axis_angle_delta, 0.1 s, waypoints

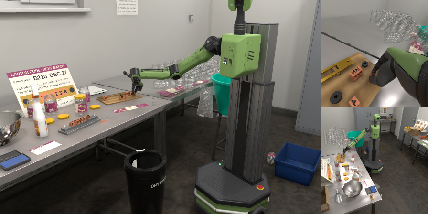R 396 -660 41, 16 -34 -93, -90 -44 1, 4, tips 15 32 124, 16 58 125, 7 44 72, -10 40 63. Base. Camera 1341 1073 614, -53 -78 -33, -82 57 -1

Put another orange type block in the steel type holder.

position: 0.3 0.1 3.2; rotation: -0.60 0.76 -0.23 0.3; gripper: 0.0; thumb: 0.2 1.5 -0.5; index: 0.2 -1.4 -0.5; middle: 0.0 0.0 -0.5; ring: 0.0 0.0 -0.5
base: 0.0 0.0 0.0
